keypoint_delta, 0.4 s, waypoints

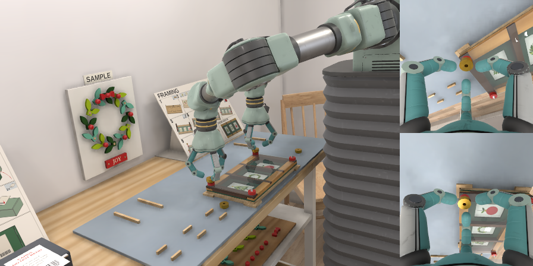R 165 425 1201, 0 100 1, 44 0 -90, 36, tips 0 -26 133, 23 13 132, -23 13 133. L -7 425 969, 0 100 0, 66 0 75, 36, tips 0 26 133, 23 -14 133, -22 -13 133. Base. Camera 492, -3 28 96, 100 9 0

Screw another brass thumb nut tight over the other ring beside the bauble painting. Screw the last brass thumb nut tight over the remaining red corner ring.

R531501511479501471522500527t500500500i500500500m500500500 L507499482465501509534501491t500501500i500500500m500500500 B500500500
